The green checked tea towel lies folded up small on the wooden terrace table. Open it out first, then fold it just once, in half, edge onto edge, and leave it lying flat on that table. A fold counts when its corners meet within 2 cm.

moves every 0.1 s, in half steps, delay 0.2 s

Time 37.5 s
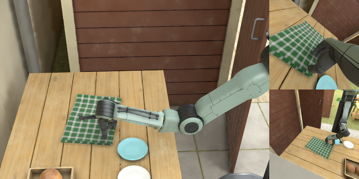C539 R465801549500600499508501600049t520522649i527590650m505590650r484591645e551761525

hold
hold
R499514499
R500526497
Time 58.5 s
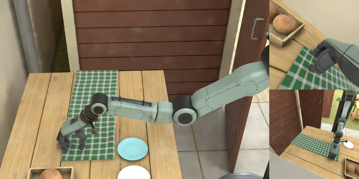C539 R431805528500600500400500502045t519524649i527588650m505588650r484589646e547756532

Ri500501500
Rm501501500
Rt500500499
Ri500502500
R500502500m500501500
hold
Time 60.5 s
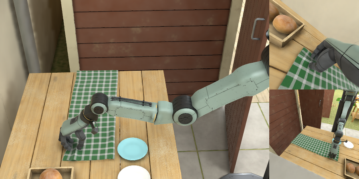C539 R430805528500600500400500502020t520535649i527573650m506573650r484569646e547756532

Rt500505500m500495500r500494499
Rt500505500i500494500m500495500r500494499
Rt500505500i500493499m500495500
Rt500505500i500492499m500495500r500497500
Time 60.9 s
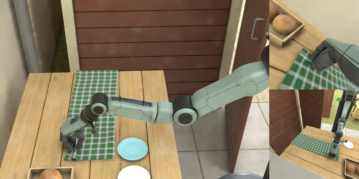C539 R430805529500600500400500502010t520539649i527569651m506568650r484562645e547756532

Rt500505500i500493499m500495500
Rt500506500i500494499m500495500
Rt500507500m500495500
Rt500504499i500497499m500499499
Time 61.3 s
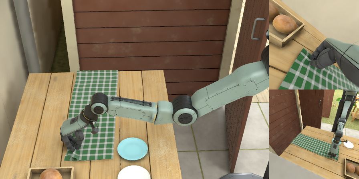C539 R430805529500600500400500502000t520543649i527562651m506562650r484558645e547756532

Rt500509498i499493498m500497499
Rt501513496i499491497m500496498
hold
hold
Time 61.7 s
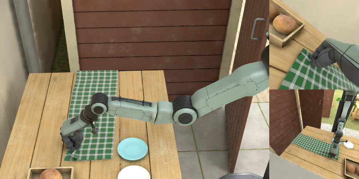C539 R431805528500600500400500502000t519544650i527561650m505559650r484558645e546756532

hold
R508488509500500503500
R516472518500500506500
R519464523500500506500
R519462523500500506500
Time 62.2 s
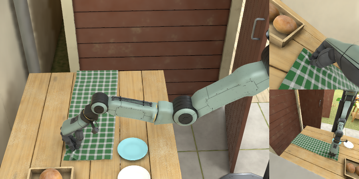C539 R432803530499600500400499502000t519545650i527561650m505559650r484558645e549759533

R517462522500500506500
R518468519
R511478512501500501500
hold
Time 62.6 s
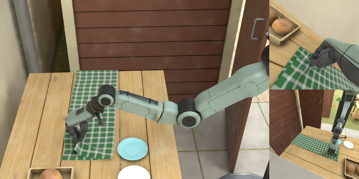C539 R436795535494600500400494502000t519545650i527561650m505559650r484558645e552764535

hold
hold
hold
hold
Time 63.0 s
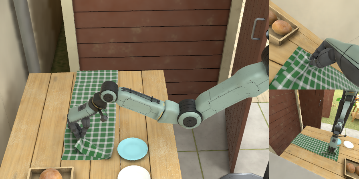C539 R437793536493600501400493502000t519545650i527561650m505559650r484558645e553764535

R523492519501500510500
R547484539502500520500
R563482545502500523500
R575480543502500520500
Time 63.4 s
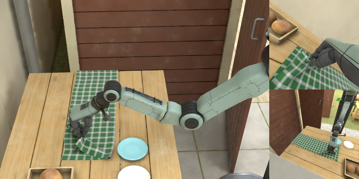C539 R440792538488599502401488502000t519545650i527561650m505559650r484558645e555766536

R585484539502500517500
R589486535504500516500
R589488532504500513500
R589488532504500513500
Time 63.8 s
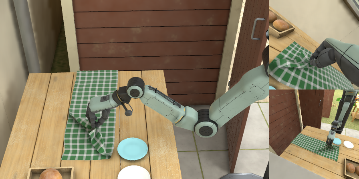C539 R458787548472596504404471502000t519545650i527561650m505559650r484558645e577784539

R591490525504500513500
R593494518505500514500
R593498507504500510500
R592504491500498500500
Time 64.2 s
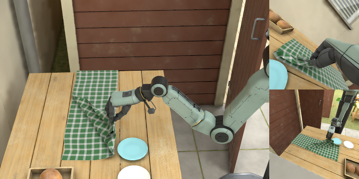C539 R477785554461592507408461501000t519545650i527561650m505559650r484558645e597793539

R589510478497498494500
R583516467496498493500
R578520458496498490500
R574524454496498490500
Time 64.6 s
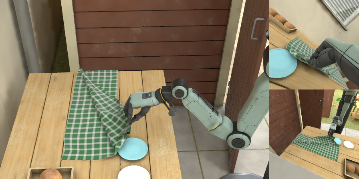C539 R497787550462592506408462500000t519545650i527561650m505559650r484558645e614797535

R571530451496498490500
R566536448495498488500
R560542444495498486500
R556546446495500486500
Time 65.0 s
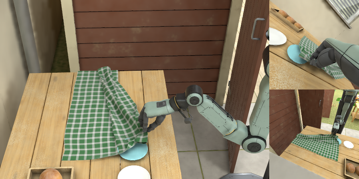C539 R513793539469595503405469500000t519545650i527561650m505559650r484558645e629798532

R544538457495500488500
R521518478
R503504494
hold
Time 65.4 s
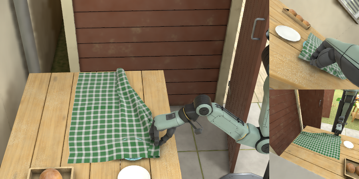C539 R522801530476597500403476501000t519545650i527561650m505559650r484558645e638798531

hold
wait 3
Rt501508497i500497499m500501499r500504501
Rt500498499i500511502m500511500r500509500
Rt500489499i500517500m500515500r500523502
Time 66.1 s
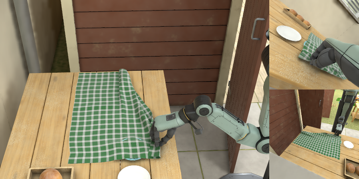C539 R522801530476597500403476501000t519545650i527561650m505559650r484558645e638798531

Rt500487499i500518500m500518500r500518501
Rt500490500i500513499r500512499
Ri500506499
Rr500501499
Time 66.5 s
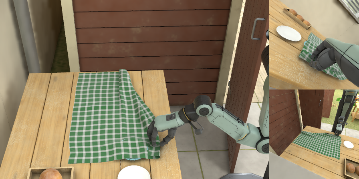C539 R522801530476597500403476501023t519534648i527577651m505577650r484579647e638798531

hold
hold
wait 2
R500500500501500499500
R501502499500500489500
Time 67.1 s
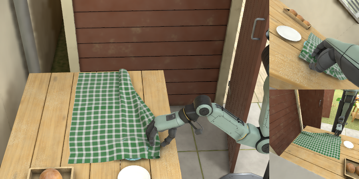C539 R522801530476597500403476501029t519532649i527580650m505580650r484581645e638798531

R503506497500500473500
R503510497501500466500
R506512497500500465500
R514510501501500472500
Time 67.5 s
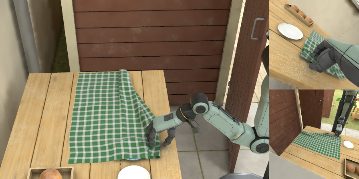C539 R523802530489599500401489501029t519532649i527580650m505580650r484581645e632798532

R523506501501500480500
R528502501
R530500500
R533500500500498497500
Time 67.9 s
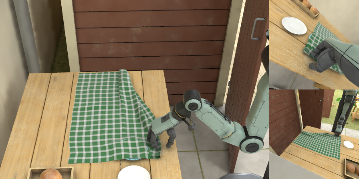C539 R528804530507600501400507501029t519532649i527580650m505580650r484581645e621798532

R534500501
R532500503
R532500503
R532498503
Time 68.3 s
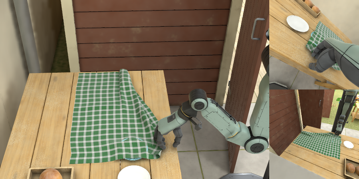C539 R536804530508600501400508500029t519532649i527580650m505580650r484581645e628798532

R532496503499502499500
R522484509500504500500
R512470519501506501500
R504472516
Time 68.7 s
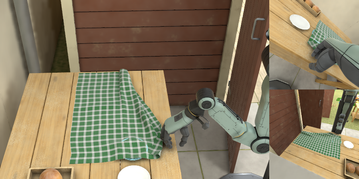C539 R542802531508600500400508501029t519532649i527580650m505580650r484581645e633798531

R501490507500502500500
hold
hold
R467496487500512508500
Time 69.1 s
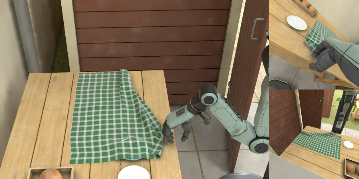C539 R543799534507600500400507504029t519532649i527580650m505580650r484581645e631798531

R432492476499524520500
R419492474499526525500
R422496474497522527500
R427498477497512532500
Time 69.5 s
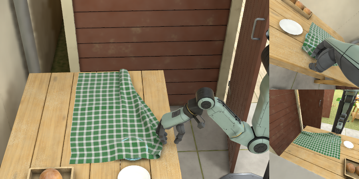C539 R531798530496600500402496517029t519532649i527580650m505580650r484581645e628798532

R431500482497504535500
R440506485497500535500
R452514487497500530500
R475524493498500518500
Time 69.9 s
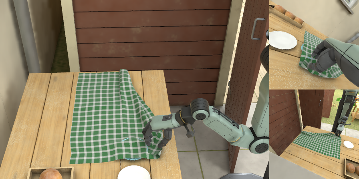C539 R516797526476597498406477523029t519532649i527580650m505580650r484581645e629798532

R496530498
R517522498500500497500
R531510496500500492500
R536504494500500489500
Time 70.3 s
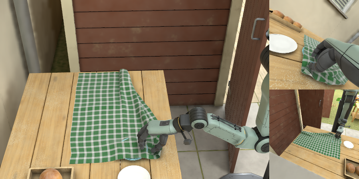C539 R512803524466594498408467523029t519532649i527580650m505580650r484581645e635798532

R537502493500500489500
R538502495499500487500
R538502495501500486500
R536502494502500487500
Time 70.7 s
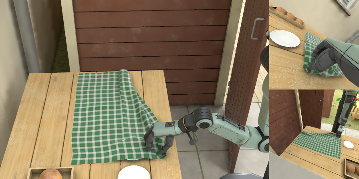C539 R520803523473596498406475523029t519533649i527580650m505580650r484581645e639798533

R536502494502500487500
R536502494501500486500
R537502493501500486500t500498500
R537502493500500489500
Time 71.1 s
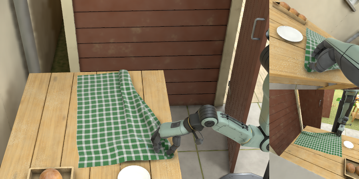C539 R529804522483599499404484523028t519533649i527580650m505580650r484581645e640798534

R537502496500500489500
R537502496501500486500t501498500
R534498496501500486500
R521480499502500487500t501500500
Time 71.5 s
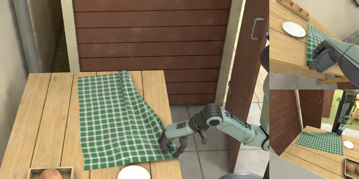C539 R537804521492600499403492523029t519532648i527580650m505580650r484581645e642798535

R507464505502498490500t500501500
R500472506
R497490503500500497500
hold
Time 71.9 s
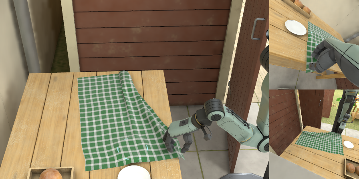C539 R542800521499600500403499522030t520532648i527580650m505580650r484581645e637798534

R500500500
hold
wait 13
R483494538501502501500t499496500i500504500m500504500r500504500
R466488575501504504500t499493500i500507500m500508500r500508500
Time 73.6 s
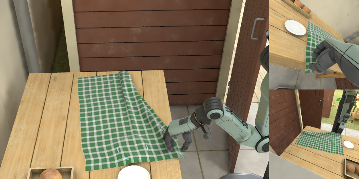C539 R541799521500600500403500523029t520532648i527580650m505580650r484581645e635798533

R459486592501504504500t500493500i500507500
R461486593501504504500
R462486595501506504500
R465488595503506506500t500499500
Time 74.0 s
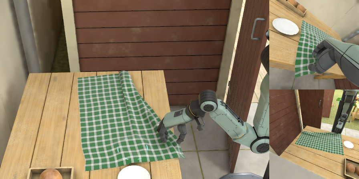C539 R536797534499600501403498524042t519526649i527587650m505587650r483588645e630798532

R468492598503506503500
R472494599501508501500
R476496601501508499500
R480498600501508499500
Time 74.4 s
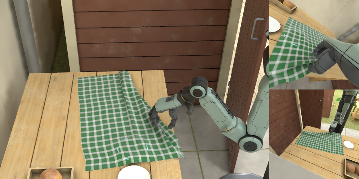C539 R528795555496600501404496528045t520524648i527588650m505588650r483589645e620798534

R480498600501508499500
R482498601500508500500
R482498601500508500500
R483500600503508500500
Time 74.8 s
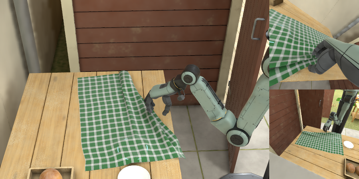C539 R523794577497600501406497534045t520524648i527588650m505588650r483589645e610796542

R483500600503508500500
R483498600501510499500
R482498601501510499500
R482500598501508499500
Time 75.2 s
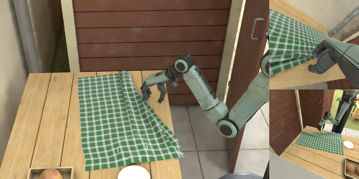C539 R519794600498600501408498539045t520524648i527588650m505588650r483589645e603793552

R482500598501508499500
R482498601501508499500
R482500601500508500500
R482500598500508500500
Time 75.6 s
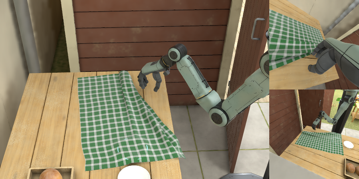C539 R515794622499600500411499545045t520524648i527588650m505588650r483589645e595787564

R482500598503508500500
R480498600503508500500
R480498600501508499500
R483500594501508499500
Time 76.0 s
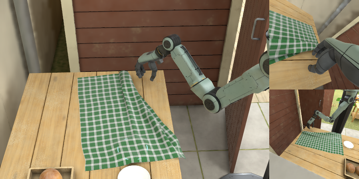C539 R511794645500600499413501550045t520524648i527588650m505588650r483589645e589778577

R489500559
R495500518
R496500498
hold
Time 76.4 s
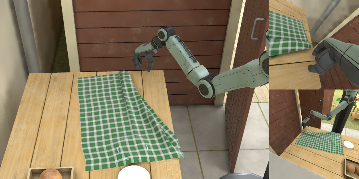C539 R508794664502600499416502554045t520524648i527588650m505588650r483589645e585768589

hold
hold
R511500474500486500500
R521502448500470500500
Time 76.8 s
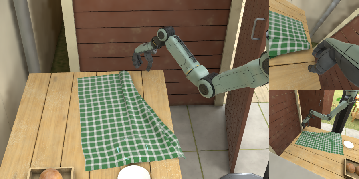C539 R508794664501600500416501554045t520524648i527588650m505588650r483589645e585768589

R525504439500464500500
R525504439499464499500
R525504442499464499500
R525504442499464499500
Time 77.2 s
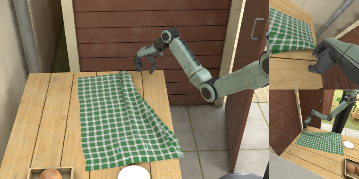C539 R511795655501600500408501539045t520524648i527588650m505588650r483589645e588773585

R527504440497462497500
R525502442499462496500
R524504440497464497500
R521508440497464497500
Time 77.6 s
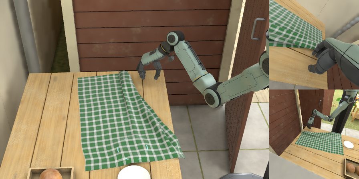C539 R517795642502600501401502512045t520524648i527588650m505588650r483589645e592777582

R514514441499466496500
R505518441499468496500
R495524442499470496500
R487530447500476494500
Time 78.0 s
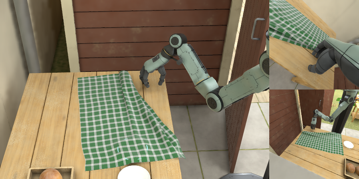C539 R521797629504600502401504485045t520524648i527588650m505588650r483589645e594780578

R479522459500484497500
R476512471499492499500
R474506481
R475504488
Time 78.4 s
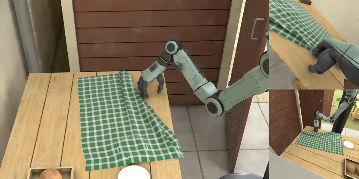C539 R518803617506600503406507467045t520524648i527588650m505588650r483589645e592782573

R485506492
R497510497
R518508502500504500500
R538504506500508500500
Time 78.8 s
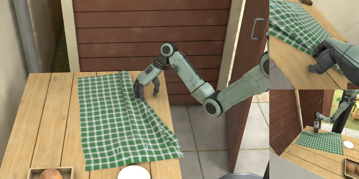C539 R514804614507600503406508467045t520524648i527588650m505588650r483589645e591782572

R548504508500512500500
R549504509500512500500
R549504509501512499500
R549504509500512497500
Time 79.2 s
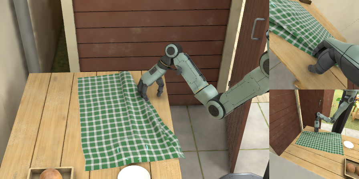C539 R520805615506600502404507472045t520524648i527589650m505588650r483589645e595785570

R549504506499512499500
R549504509499512499500
R549504509500512497500
R549504509500514497500
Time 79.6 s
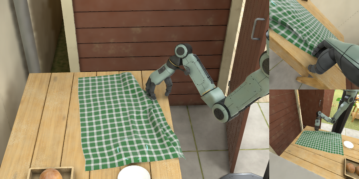C539 R531805617506600502402506480046t520524648i527589650m505588650r483589645e602788568

R551504508500514497500
R548502508500512497500i500498499
R532490511500508497500
R512476519499506499500i500499500
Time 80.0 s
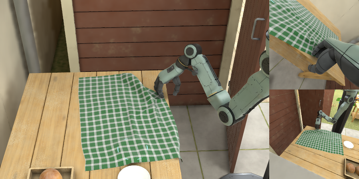C539 R542805619506600501401506491046t520524648i527589650m505588650r483589645e609791565

R494472546500510500500
R481478574500516503500i500501500
R475480588501520504500i500501500
R475480591501522504500
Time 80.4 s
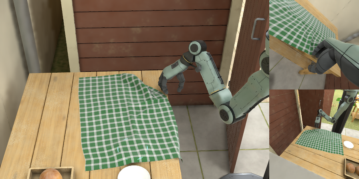C539 R544801625506600501400506497045t520524648i527588650m505588650r483589645e607789569

R476480590501522504500
R478482583501520504500
R488488552503512503500
R496496520
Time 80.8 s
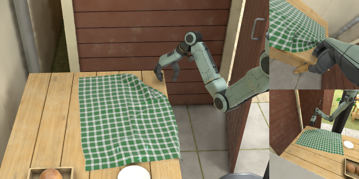C539 R538796646503600499401503514045t520524648i527589650m505588650r483589645e602780583

hold
hold
hold
R471504495509506513500
